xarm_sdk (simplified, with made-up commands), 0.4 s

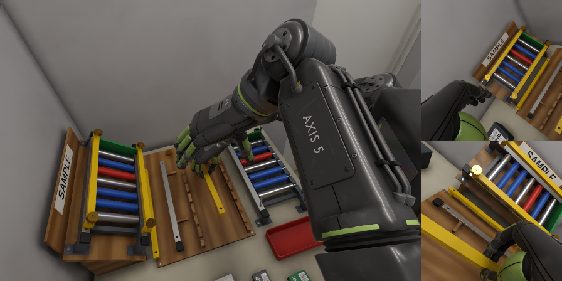R 534 -114 136, 9 3 -100, 90 43 10, 13, tips 14 33 124, 23 61 125, 7 61 125, -10 42 56, -22 41 51. L 455 91 459, 0 0 -100, -100 0 0, 96, tips 15 12 123, 21 -106 124, 4 -106 125, -13 -107 122, -28 -104 102. Base. Camera 408 379 782, 14 -70 -70, -99 -13 -6
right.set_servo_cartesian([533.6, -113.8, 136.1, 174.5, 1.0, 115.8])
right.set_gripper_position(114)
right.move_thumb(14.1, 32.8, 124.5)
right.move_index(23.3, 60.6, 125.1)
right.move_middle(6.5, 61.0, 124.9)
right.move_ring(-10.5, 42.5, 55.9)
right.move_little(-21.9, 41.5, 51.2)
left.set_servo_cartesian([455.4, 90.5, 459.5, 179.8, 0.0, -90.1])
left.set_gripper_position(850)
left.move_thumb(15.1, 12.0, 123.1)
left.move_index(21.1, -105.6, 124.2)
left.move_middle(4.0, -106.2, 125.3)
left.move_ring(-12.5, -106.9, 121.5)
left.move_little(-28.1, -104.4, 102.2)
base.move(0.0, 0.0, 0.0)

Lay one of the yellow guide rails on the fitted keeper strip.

right.set_servo_cartesian([450.8, -161.0, 144.9, 177.1, 1.5, 115.8])
right.set_gripper_position(3)
right.move_thumb(16.0, 49.9, 119.3)
right.move_index(22.0, 52.0, 122.4)
right.move_middle(5.5, 53.3, 121.5)
right.move_ring(-10.7, 42.8, 55.5)
right.move_little(-21.4, 41.4, 51.3)
left.set_servo_cartesian([455.2, 90.4, 459.6, 179.8, 0.0, -90.1])
base.move(0.0, 0.1, 0.0)
